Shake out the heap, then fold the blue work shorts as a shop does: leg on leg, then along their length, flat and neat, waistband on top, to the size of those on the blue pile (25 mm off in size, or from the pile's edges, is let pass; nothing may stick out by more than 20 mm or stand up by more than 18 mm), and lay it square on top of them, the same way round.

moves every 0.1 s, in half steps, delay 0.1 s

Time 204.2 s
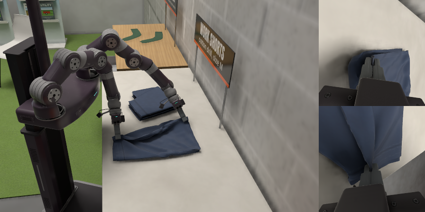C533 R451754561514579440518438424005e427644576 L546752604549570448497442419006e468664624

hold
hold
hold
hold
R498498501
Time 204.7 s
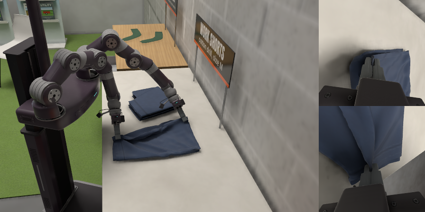C533 R451754561515579440518438424005e427644576 L546752605548571448497442419006e468664624

R498500501
hold
hold
hold
hold
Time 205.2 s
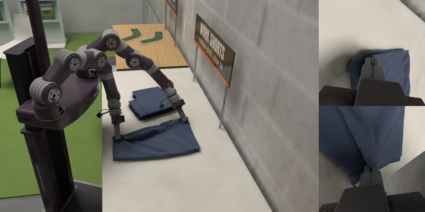C533 R451754562514579440518438424005e427644576 L546752605548570448497442419006e468664624

hold
hold
hold
hold
hold
hold
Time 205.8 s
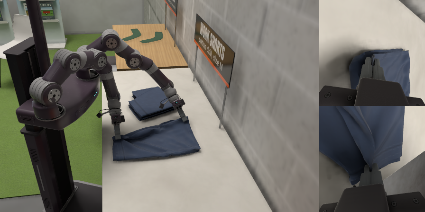C533 R451754562514579440518438424005e427644576 L546752605548570447497441419006e468664624

hold
hold
hold
hold
hold
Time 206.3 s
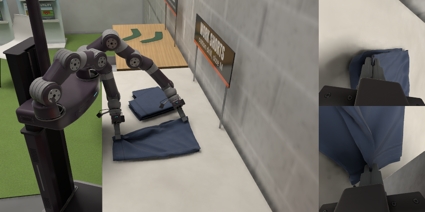C533 R451754562514579440518438424005e427644576 L546752605548570447497441419006e468664624

hold
hold
hold
hold
hold
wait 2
